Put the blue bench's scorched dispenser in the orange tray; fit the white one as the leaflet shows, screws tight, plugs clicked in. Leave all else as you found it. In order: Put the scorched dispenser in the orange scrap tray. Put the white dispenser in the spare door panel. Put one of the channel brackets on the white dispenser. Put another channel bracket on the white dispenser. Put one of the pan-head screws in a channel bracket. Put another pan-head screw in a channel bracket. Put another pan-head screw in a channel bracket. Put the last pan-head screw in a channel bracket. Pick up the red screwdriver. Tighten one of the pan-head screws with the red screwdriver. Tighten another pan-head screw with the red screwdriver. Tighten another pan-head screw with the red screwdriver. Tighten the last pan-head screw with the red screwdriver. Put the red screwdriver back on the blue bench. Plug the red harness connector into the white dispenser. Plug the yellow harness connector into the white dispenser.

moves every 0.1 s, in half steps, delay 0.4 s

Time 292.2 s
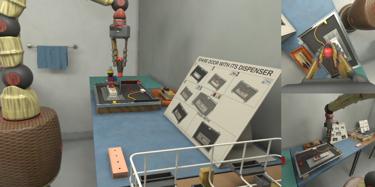C514 R478530515500600499407500537030e378440493

R500502500502622498500
R498502498502622498500
R498502498502622498500
R500502498502622498500
R500502498500622498500
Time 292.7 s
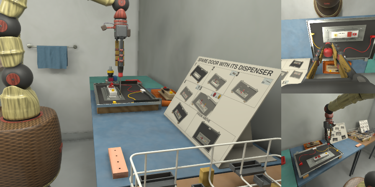C514 R479530515499600499487501599030e379440493

R498502498500622498500
R498502498500622498500
R499502496500622498500
R499502496500622498500
R497502495500622498500
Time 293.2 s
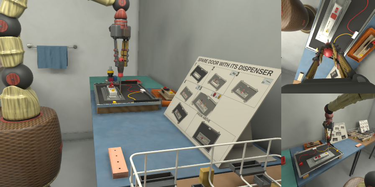C514 R479530515499600499581501559030e380440493

R497500495500614498500
R496496497500576498500
R498490498500524498500
R498488498500458500500
R500490498500410500500
